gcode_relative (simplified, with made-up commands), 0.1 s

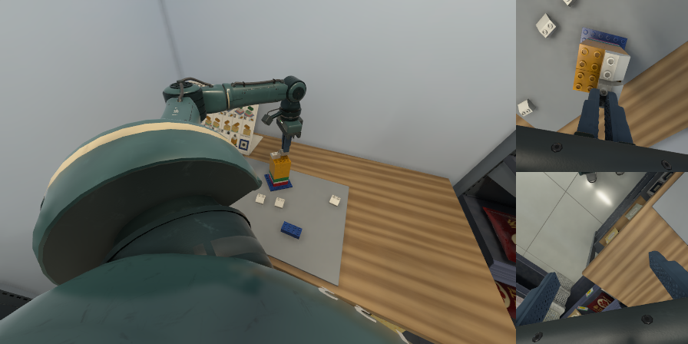R 346 -102 388, 0 0 -100, 0 100 0, 110. L 433 499 177, 0 0 -100, 27 96 0, 8. Base. Head 60 43. Camera 70 72 573, 36 63 -69, 87 -50 0

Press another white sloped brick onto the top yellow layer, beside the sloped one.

T2 G91 G1 X-1.0 Y0.0 Z-1.1 A0.0 B-0.1 C0.2 S0.3
